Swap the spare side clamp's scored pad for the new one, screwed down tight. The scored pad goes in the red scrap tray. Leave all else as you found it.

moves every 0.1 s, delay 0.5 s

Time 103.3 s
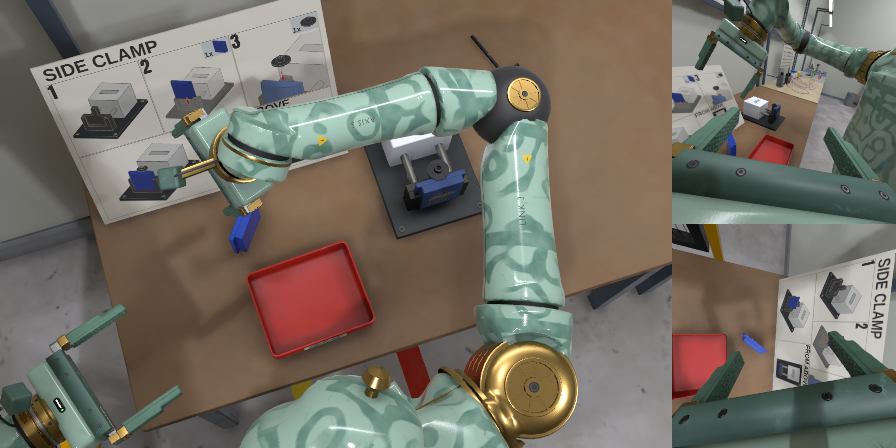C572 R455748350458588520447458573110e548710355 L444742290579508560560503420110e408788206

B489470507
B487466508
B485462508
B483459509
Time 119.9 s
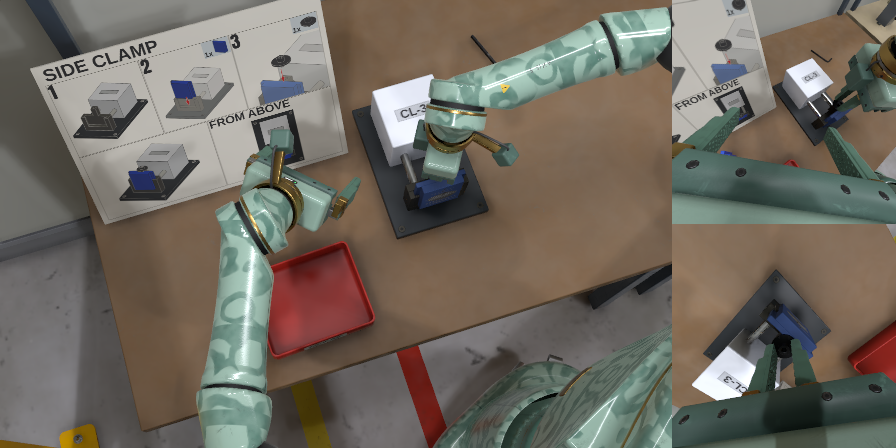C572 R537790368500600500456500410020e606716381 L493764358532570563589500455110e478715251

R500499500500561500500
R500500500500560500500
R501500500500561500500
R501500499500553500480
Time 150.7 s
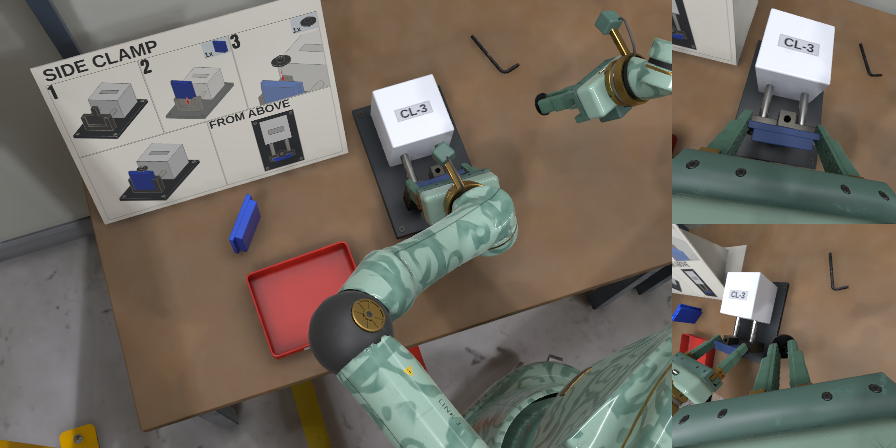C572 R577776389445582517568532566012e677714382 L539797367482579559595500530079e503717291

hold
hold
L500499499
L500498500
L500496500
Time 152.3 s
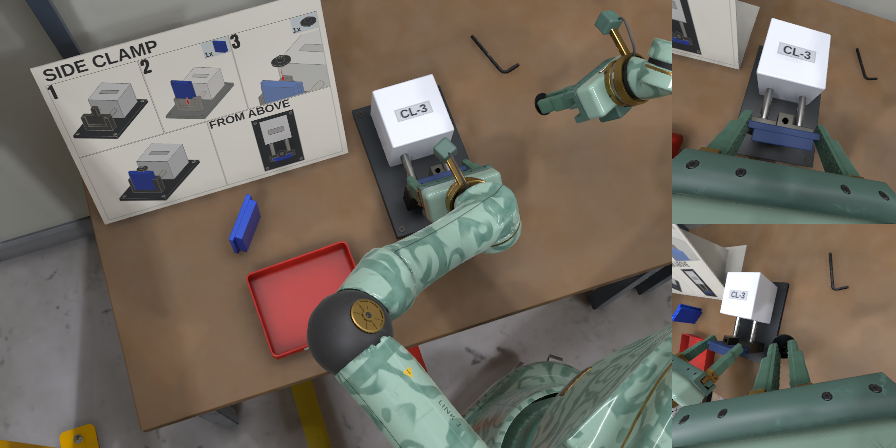C572 R577776389445582517568532566012e677714382 L539793367481579559595500530079e503714290

L500493499
L500493499
L500493500
L501494499
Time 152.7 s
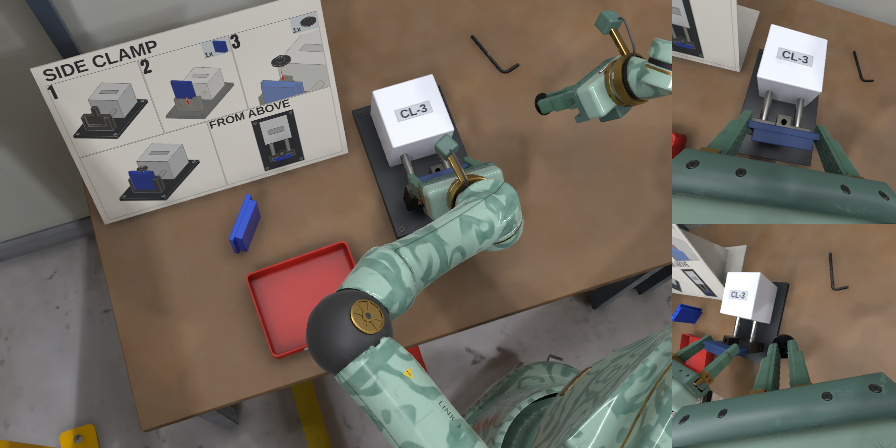C572 R577776389445582517568532566012e677714382 L539790367481579559595500530079e503713290

L501494499
L500495500
L500496500
hold
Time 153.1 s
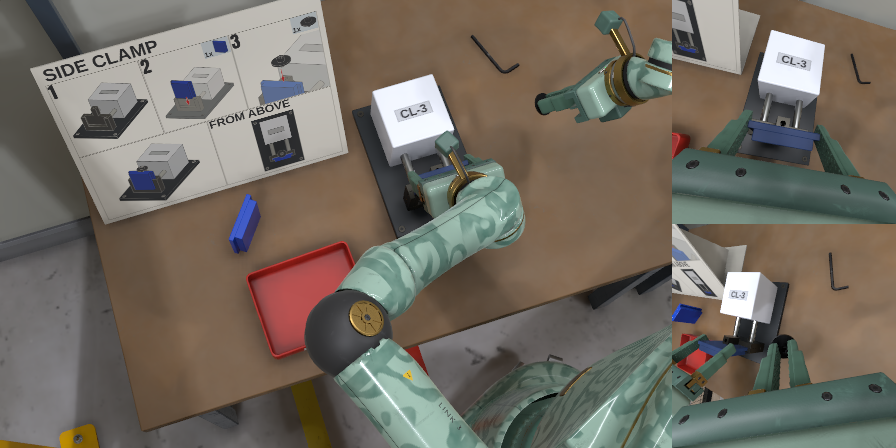C572 R577776389445582517568532566012e677714382 L539787367481579559595500530079e502711289

hold
hold
L501495498
L500490497
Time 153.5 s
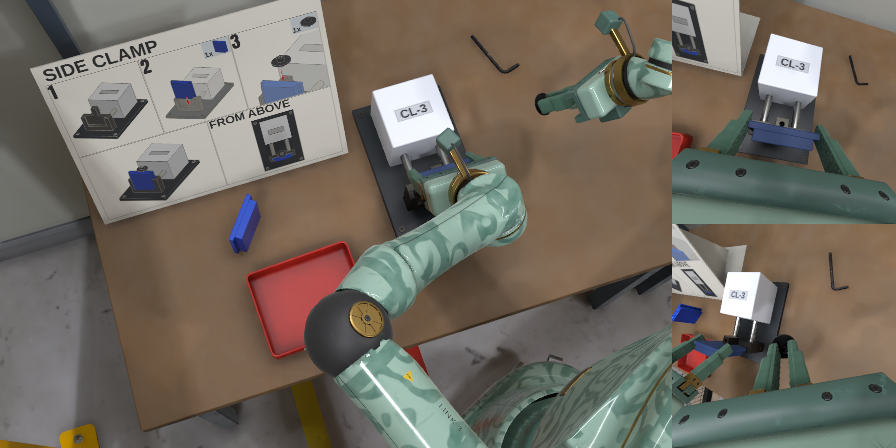C572 R577776389445582517568532566012e677714382 L539786367481579559595500530079e502710289

L495485492500501500500
L488485486500502500500
L475491477500503500500e477488473
L463500469500504500500e469493462
L455505464500505500500e465500453
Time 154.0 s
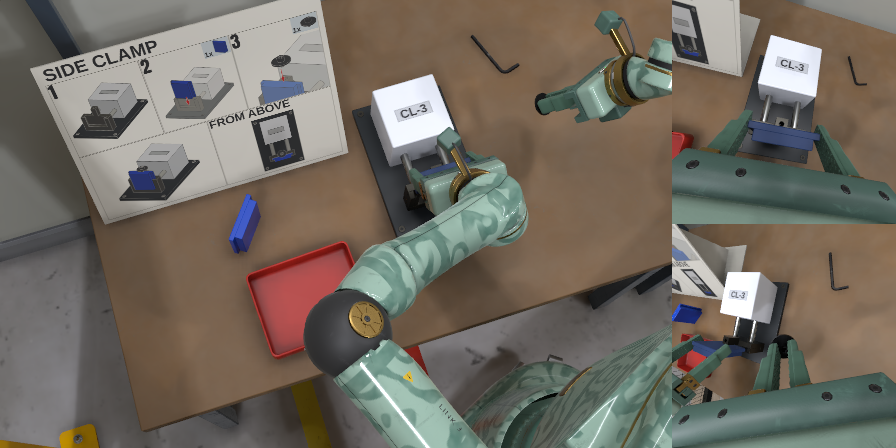C572 R577776389445582517568532566012e677714382 L539784366481579559595500530079e502709288

L452508462499506500500e466503447
L452509462499506500500e471503445
L453508463500505500500e476505444
L452508463500505500500e480511441
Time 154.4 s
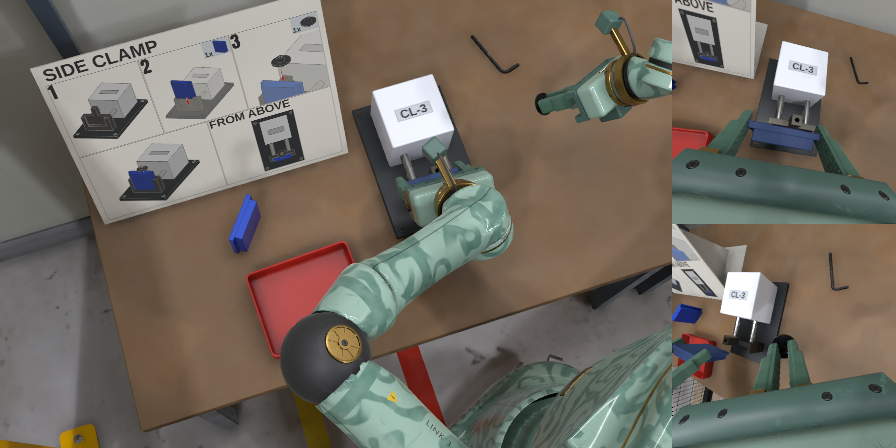C572 R577776389445582517568532566012e677714382 L529780357484579560597500526079e493704277

L453508464500505500500e484516438
L458510467501505500500e490518445
L466512472500504500500e495519456
L478512483500502500500
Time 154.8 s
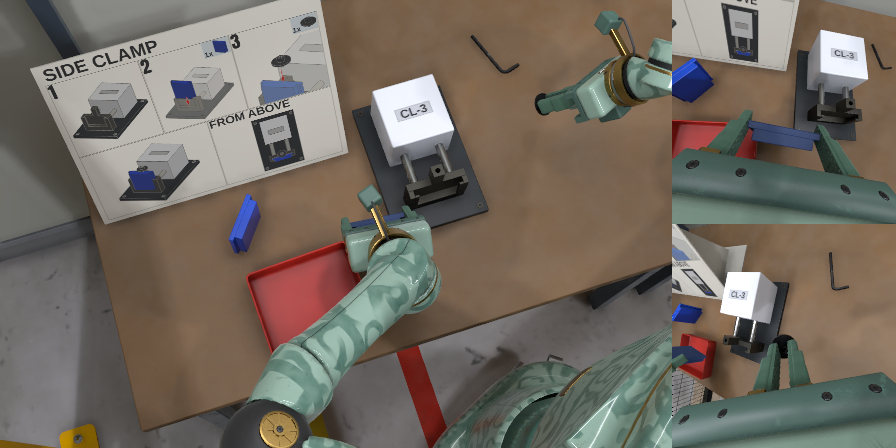C572 R577776389445582517568532566012e677714382 L509784341489579560598500518079e480706254

L489510492
L497506497
hold
hold
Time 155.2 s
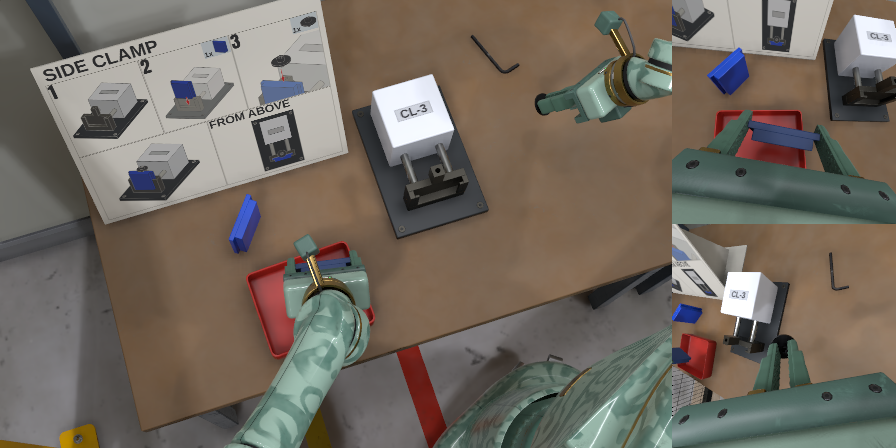C572 R577776388445582517568532566012e677714382 L491789327494579561599500510079e476714231

hold
hold
hold
L501499500
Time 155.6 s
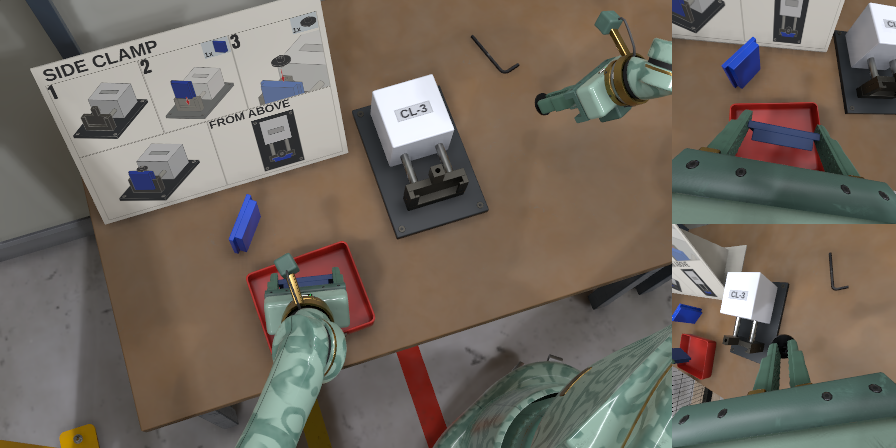C572 R577776388445582517568532566012e677714382 L488791325494579561599500510079e475716228

hold
L501499500
L501499500500501500500
hold
L500504499
L500513497
L501520496
L501522496
L501517497
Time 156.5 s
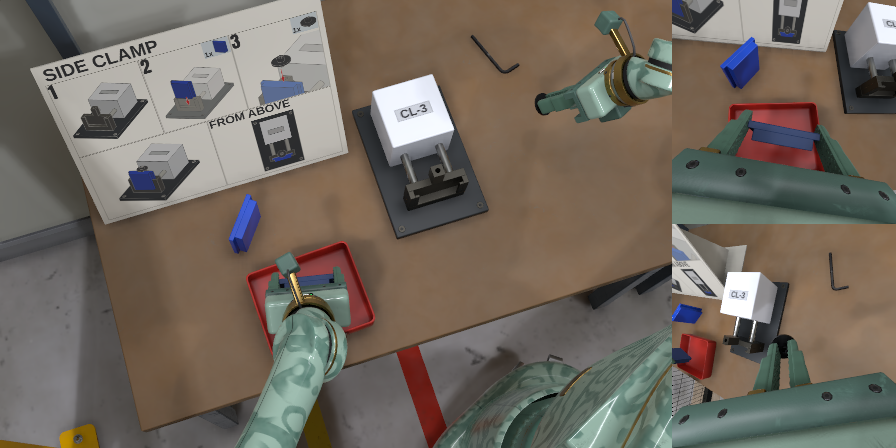C572 R577776388445582517568532566012e677714382 L488791325495579561600500509079e475716228

hold
hold
hold
L500500499
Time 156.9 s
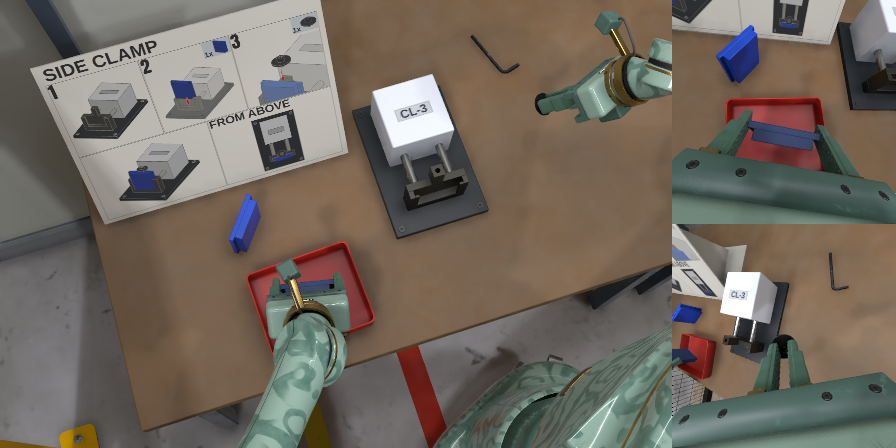C572 R577776388445582517568532566012e677714382 L489799324495579561600500509079e475721229

L500502500
L500503500
L501504500
L501505499
L500505499e500501503
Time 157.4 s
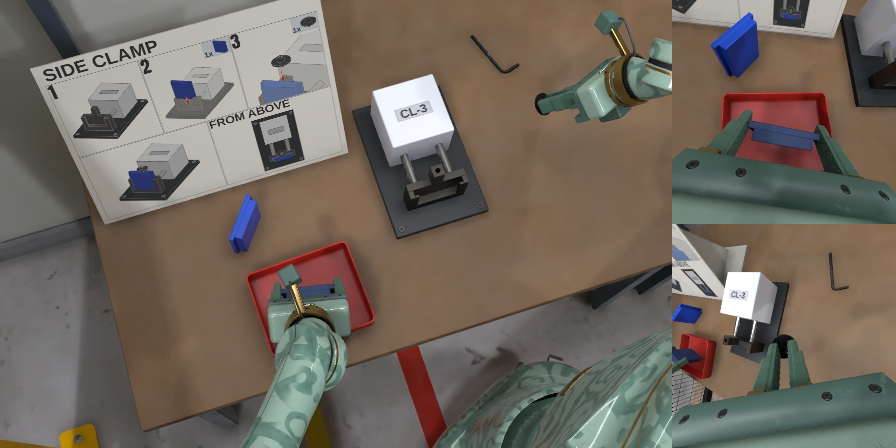C572 R577776388445582517568532566012e677714382 L489801324495579562600500509079e475723229

L500504499
L500499500
hold
hold
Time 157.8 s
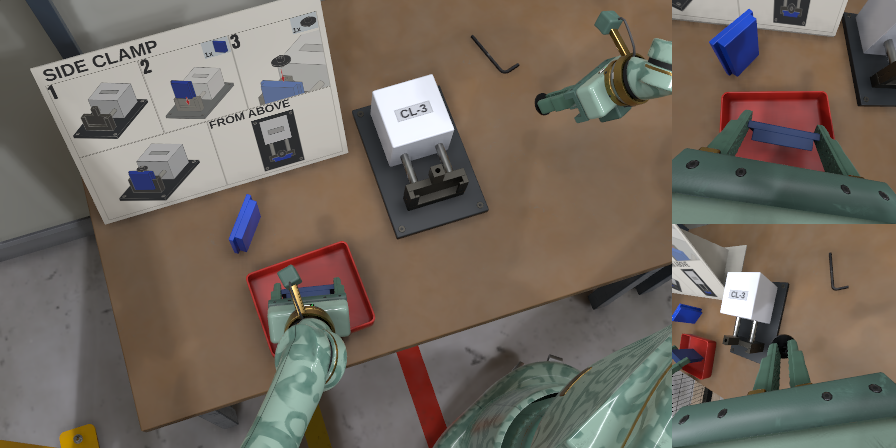C572 R577776388445582517568532566012e677714382 L489803324495579562600500509079e475724229

hold
hold
hold
L500500499500500500525
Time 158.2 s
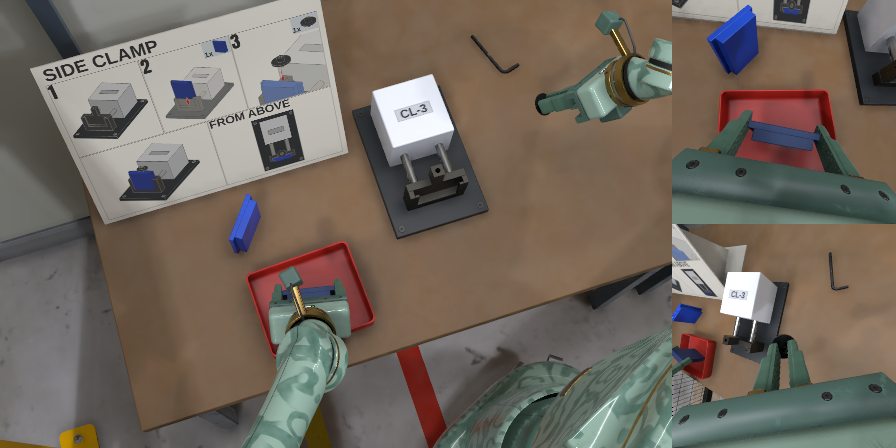C572 R577776388445582517568532566012e677714382 L489804324494579562600500509079e475724230

hold
hold
hold
L500499500
L500494500
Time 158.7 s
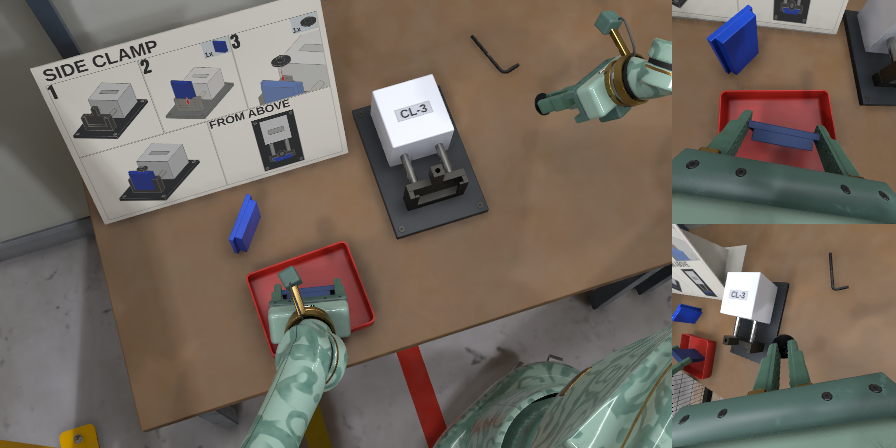C572 R577776388445582517568532566012e677714382 L489804324495579562600500509100e475724230

L500487500
L500477501499499500500
L498471503499496499500
L490474511496486497500
L480482521492474495500
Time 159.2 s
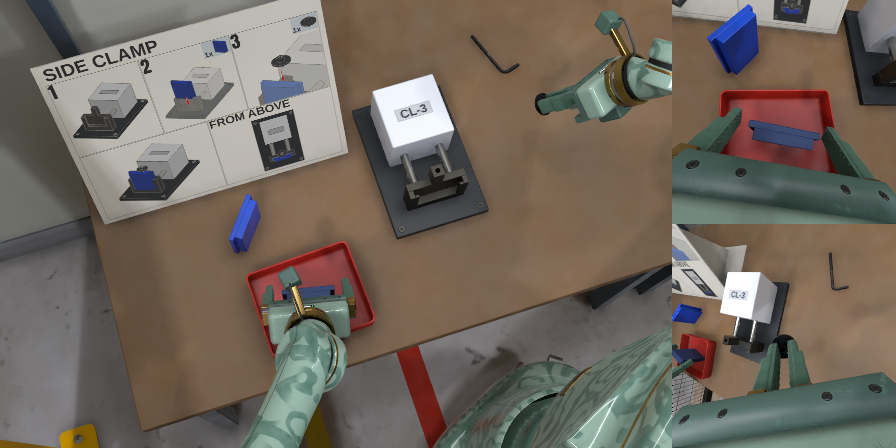C572 R577776388445582517568532566012e677714382 L489803324495579561600500509104e475723229

L470492532490462494500e505489552
L463499539490453494500e512494568
L462501541493450496500e519499573
L464500539495451500500
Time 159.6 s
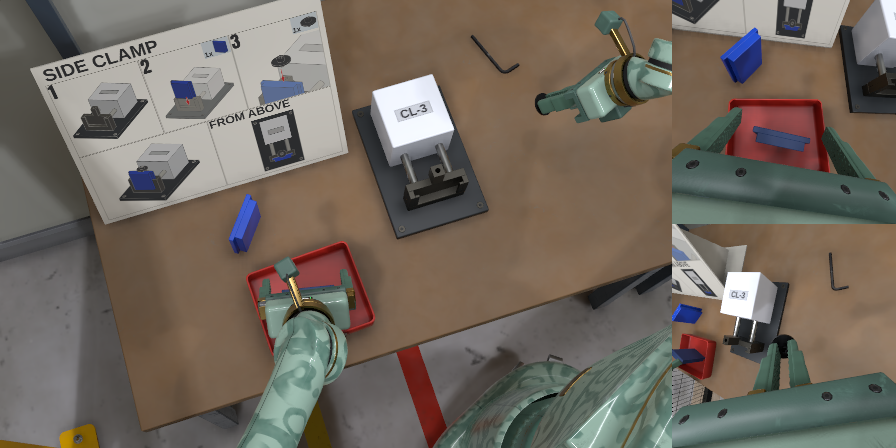C572 R577776388445582517568532566012e677714382 L486793326490580559598498519104e475717230

L473499529497461502500
L483498520499473502500
L491499509500486502500
L496500503
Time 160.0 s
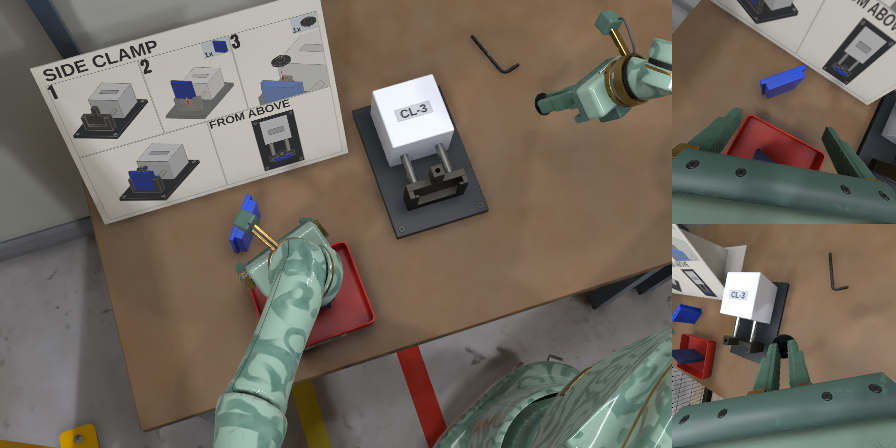C572 R577776389445582517568532566012e677714382 L472791341468589534568496573104e480715256

L499500500500499501500
L500500500
hold
L500500500
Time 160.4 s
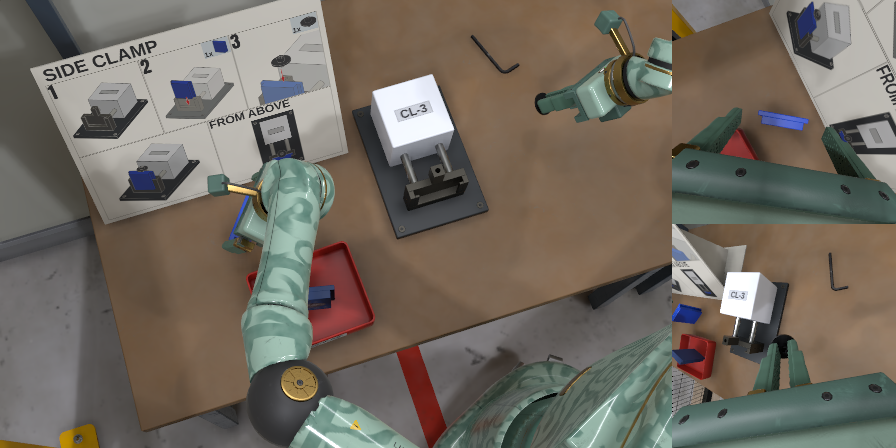C572 R577776389445582517568532566012e677714382 L463791350457589514532500595104e488717274

L499507500500501500500
L497516500500502500500
L495523501
L493526501
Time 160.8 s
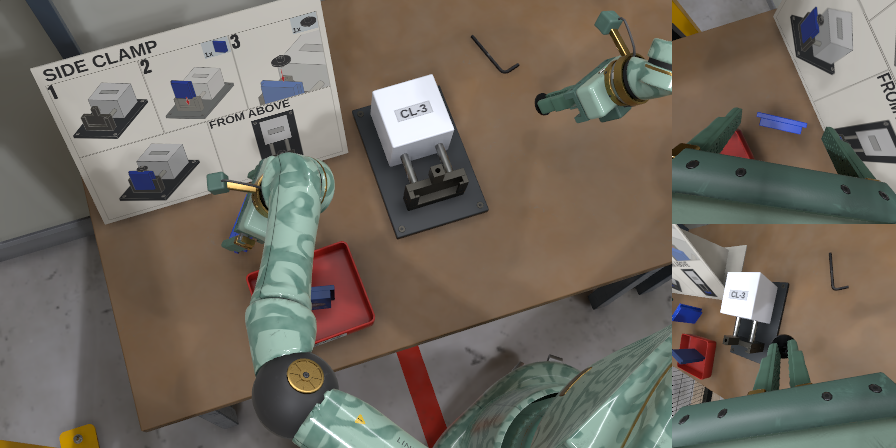C572 R577776389445582517568532566012e677714382 L463791350456589514531500595104e489718274

L494523501
L495517501501501501500
L498508501
hold
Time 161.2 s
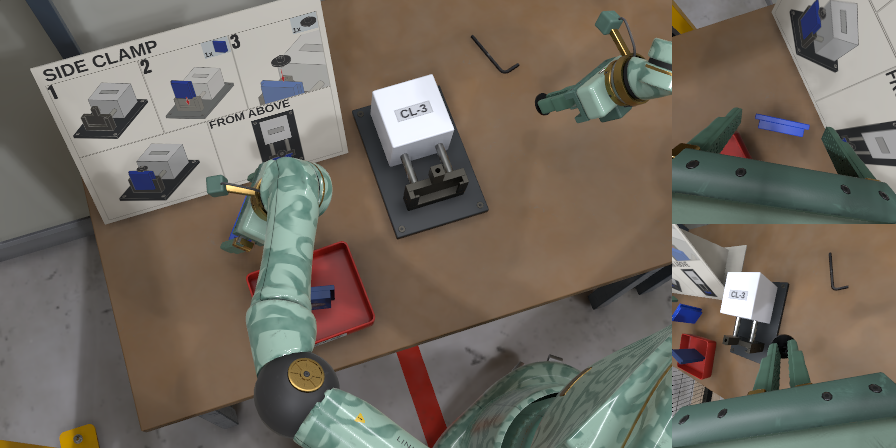C572 R577776388445582517568532566012e677714382 L462797351456589515533501595104e489722275

L500499499500500500500
L500499499500500500460
L500499500500500500460
L500499500500500500460
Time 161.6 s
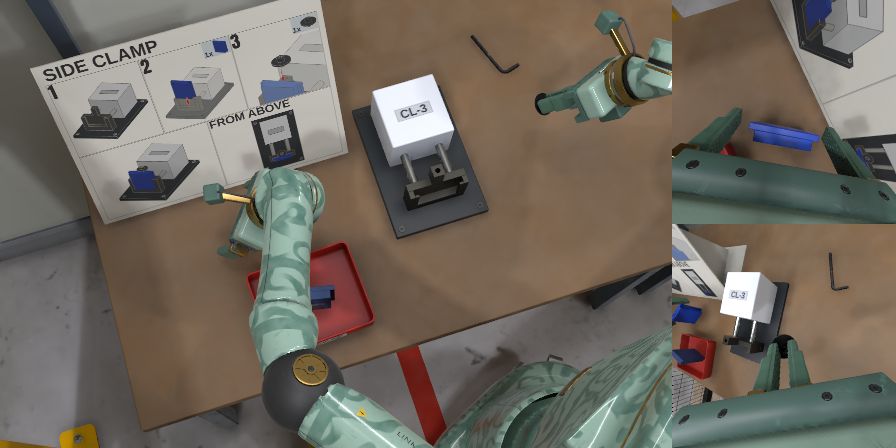C572 R577776388445582517568532566012e677714382 L460805351456588515533500594104e490727276

L500499499500500500490
L500499499500500500490
L500499500500500500490
hold
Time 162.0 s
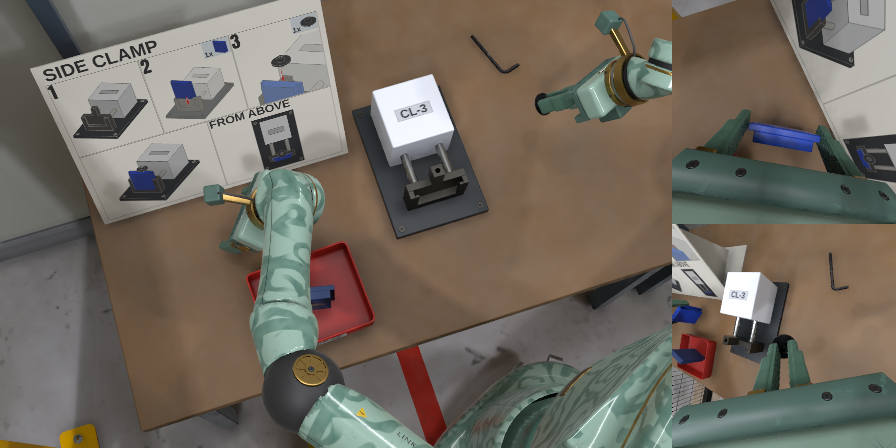C572 R577776388445582517568532566012e677714382 L460805351456588515533500594079e490727276

hold
hold
hold
hold
L501494499
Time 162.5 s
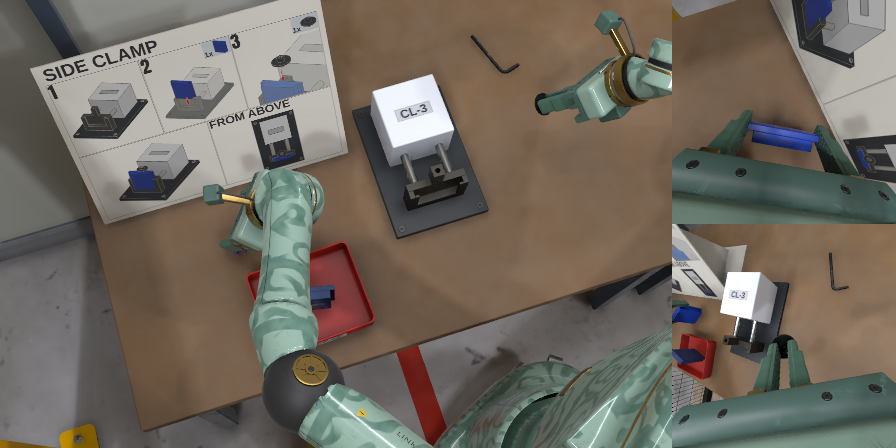C572 R577776388445582517568532566012e677714382 L460805351456588515533500594079e490727277

L501487499
L504474500500502500500
L509463501499504499500
L515454501499507499500
L521448502499510498500
L524446502499512498500
L525445503499513498500
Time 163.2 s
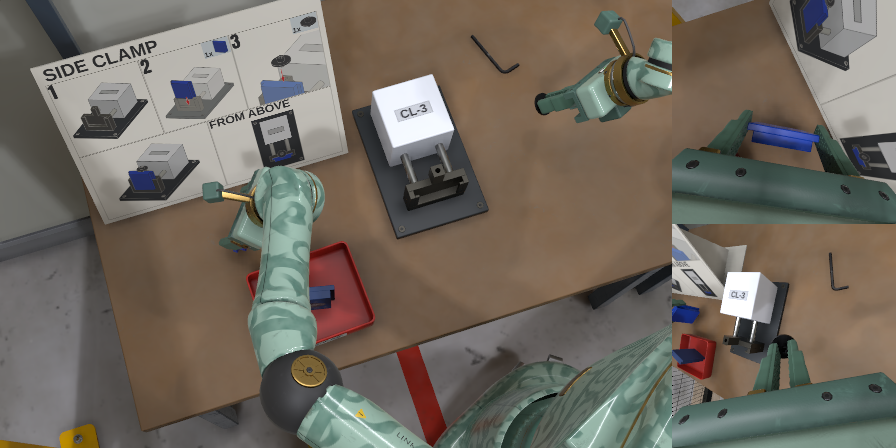C572 R577776389445582517568532566012e677714382 L460800351456588516535500594079e489724275

L526444503499513499500
L527446503499513499500
L532454503500513499500
L538465503500513499500
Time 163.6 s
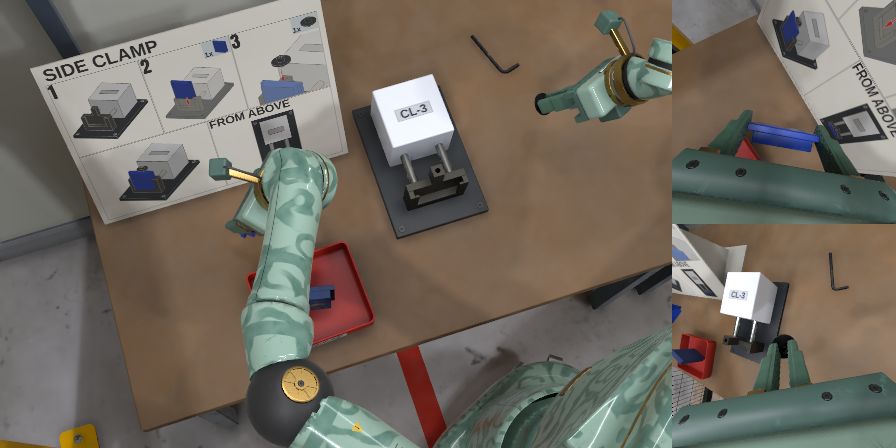C572 R577776388445582517568532566012e677714382 L468779352460589520547501588079e487710271

L548478504500513499500
L556490505500513499500
L560497506500513500500e512490512
L560500505500513500500
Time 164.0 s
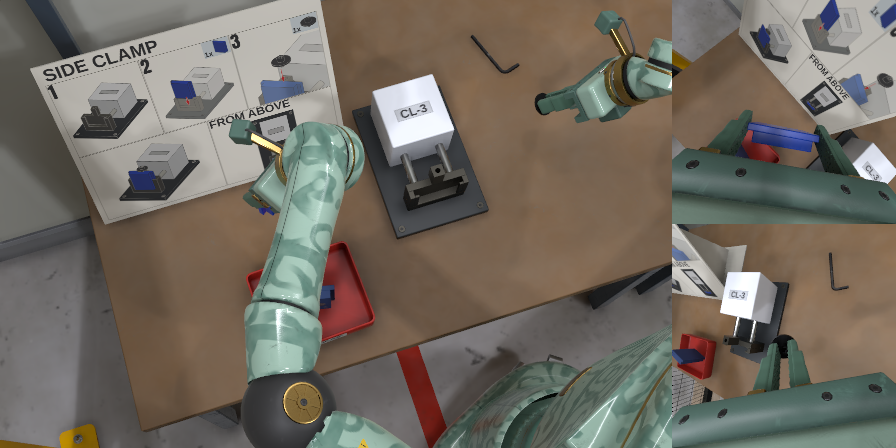C572 R577776389445582517568532566012e677714382 L480757354466590527563501578079e488698268

L557506505500513500500
L553515505501513500500
L546527504501513500500
L541538503501513500500
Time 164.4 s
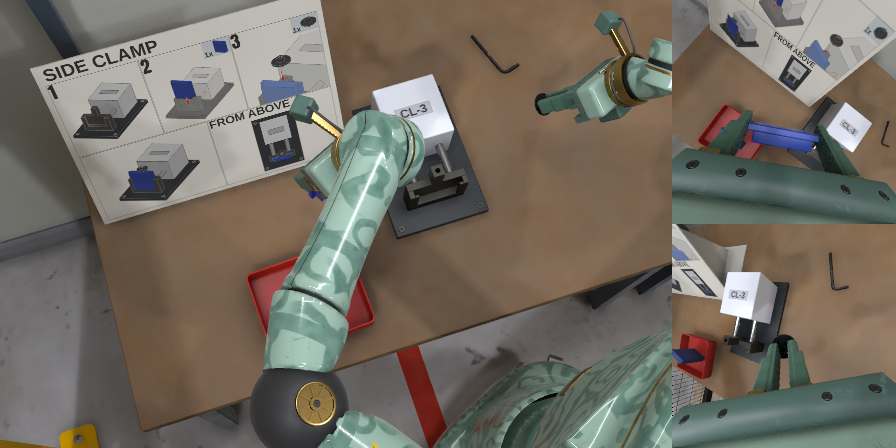C572 R577776389445582517568532566012e677714382 L502752356472590533576500564079e492692270

L536544503501512500500
L533545504502512501500
L525541508502510501500
L516535510501507501500
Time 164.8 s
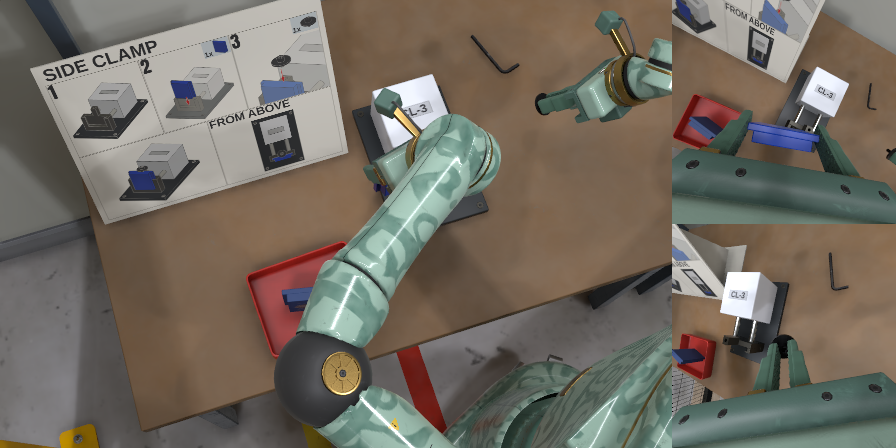C572 R577776389445582517568532566012e677714382 L524758358478590538587500549079e497694278

L507524510
L500513508
L498505504
hold
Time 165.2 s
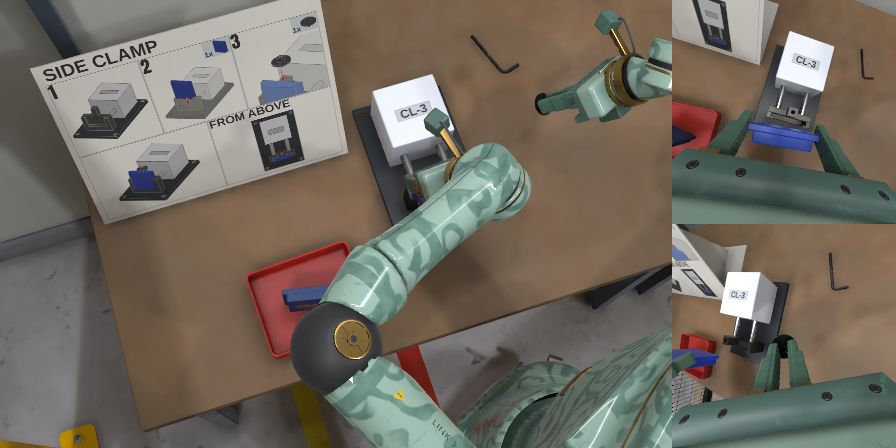C572 R577776389445582517568532566012e677714382 L538777361484589543594501533079e500705286

hold
hold
L499499500
L499500501
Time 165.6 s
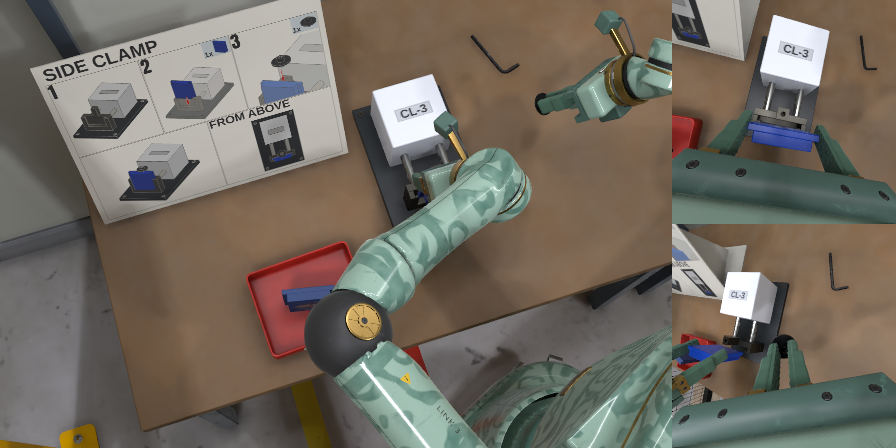C572 R577776389445582517568532566012e677714382 L540784364485589544595501531079e502710289

L499501502500501500500
L499501503
L499501503
L500503503
L500504502
L500504500
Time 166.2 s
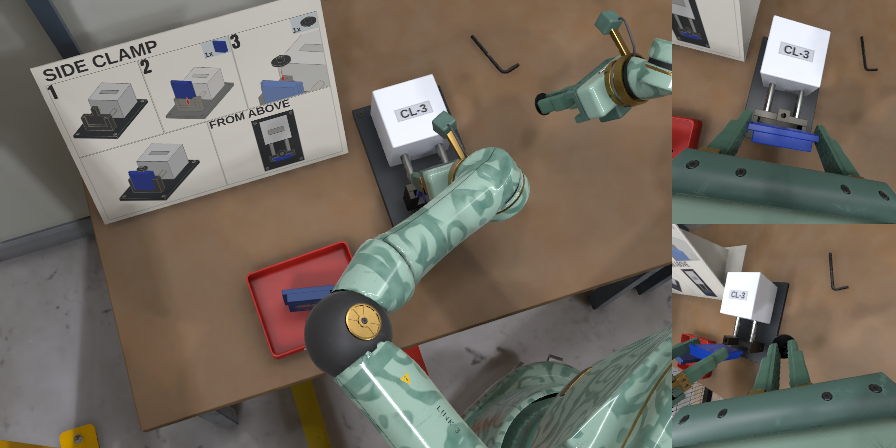C572 R577776388445582517568532566012e677714382 L539784365485588544595501531079e502711289

L500504499
L500505499
L500505499
L500505499
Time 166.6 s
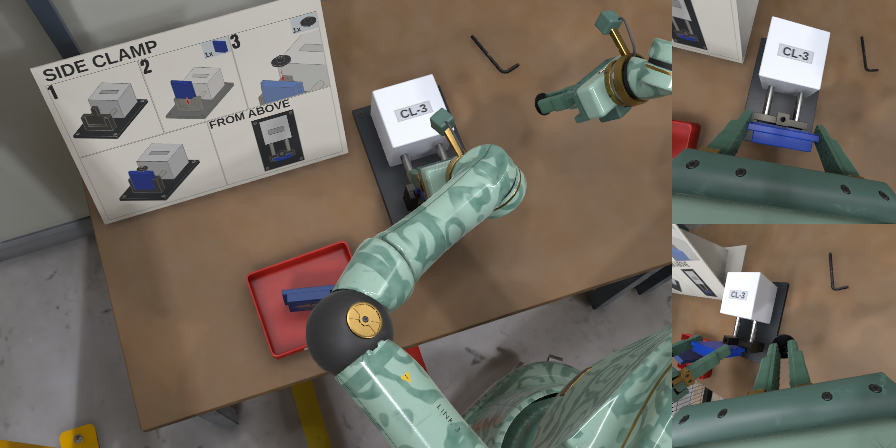C572 R577776389445582517568532566012e677714382 L539786366485589544595501530079e503712290

L500505499
L500505499
L500505499
L500505499499500500500
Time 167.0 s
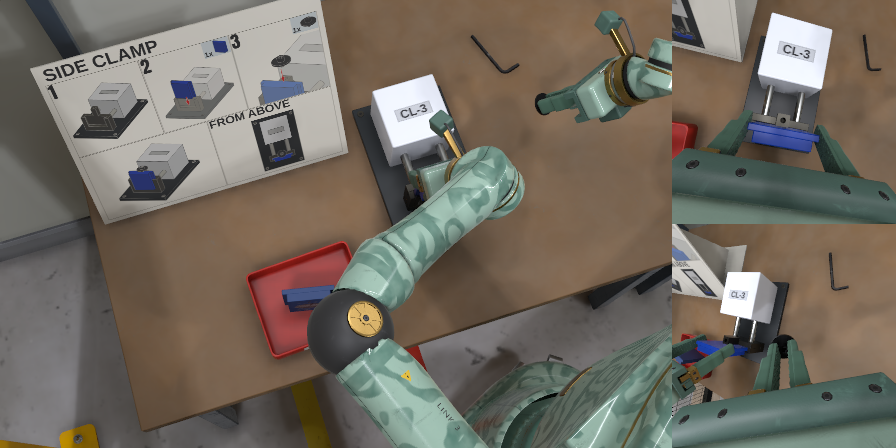C572 R577776389445582517568532566012e677714382 L539788366485588544595501530079e503714290

L500505499
L500505499
L500504499
L500504499
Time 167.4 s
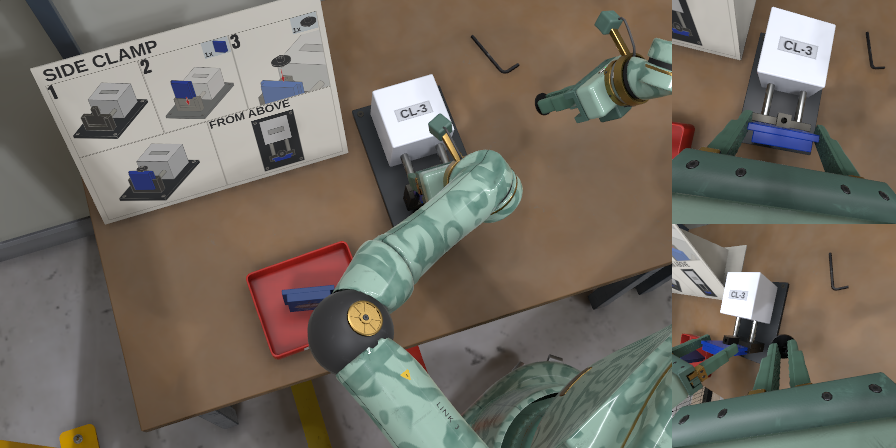C572 R577776389445582517568532566012e677714382 L539791366485588544595501530079e503715290

L500505499
L500505499
L500505499
L500505499
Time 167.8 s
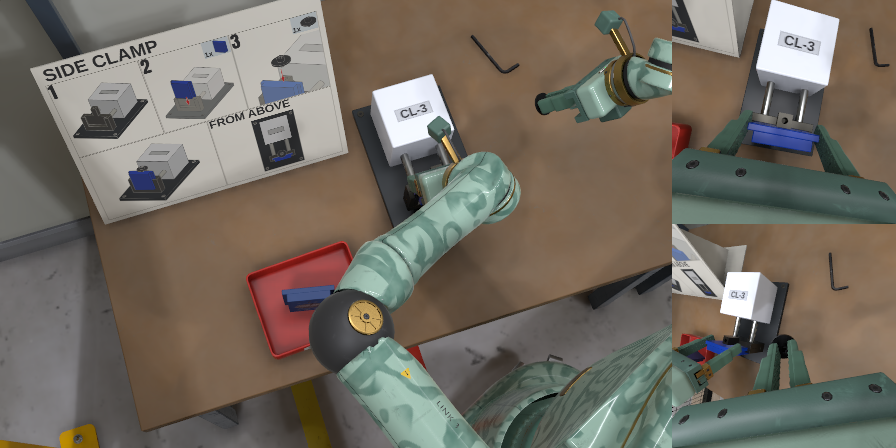C572 R577776389445582517568532566012e677714382 L539793366486589544595501530079e503717291

L500505499
L500505499
L500505499
L500499499
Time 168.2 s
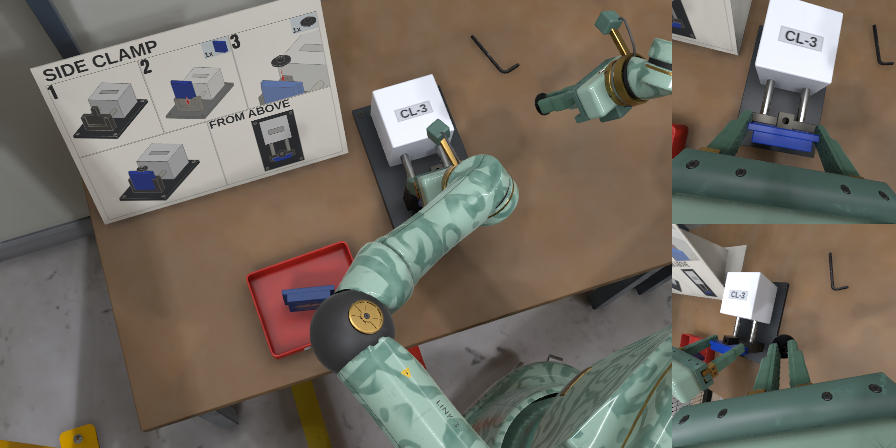C572 R577776389445582517568532566012e677714382 L539795366486589544595501530079e503719291

hold
hold
hold
hold
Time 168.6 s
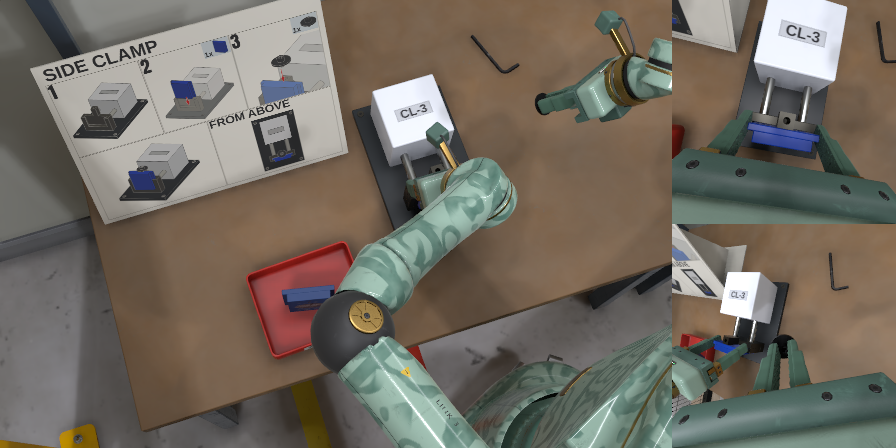C572 R577776388445582517568532566012e677714382 L539797366486589544595500530079e503720291

hold
L500499499500500501525
hold
hold
